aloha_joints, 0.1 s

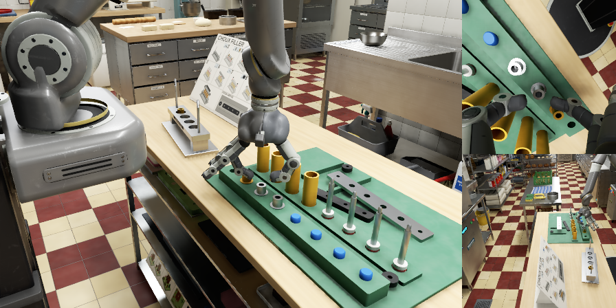R joints 22 36 27 130 -50 26 -103, 456 14 917, 0 0 -100, -73 68 0, 37, tips 0 -32 157, 30 125 157, 0 29 160, -30 125 157. Torso joints 869. Base. Camera -19 -650 1375, 46 78 -44, 86 -51 0
[0.392, 0.632, 0.464, 2.269, -0.870, 0.457, -1.801, 0.24, 0.000, -0.032, 0.157, 0.030, 0.125, 0.157, 0.000, 0.029, 0.160, -0.030, 0.125, 0.157, 0.869, 0.000, 0.000, 0.000]

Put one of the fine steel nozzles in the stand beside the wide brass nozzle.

[0.385, 0.629, 0.458, 2.271, -0.874, 0.452, -1.791, 0.25, 0.000, -0.032, 0.158, 0.030, 0.125, 0.157, 0.000, 0.029, 0.160, -0.030, 0.125, 0.157, 0.869, 0.000, 0.000, 0.000]
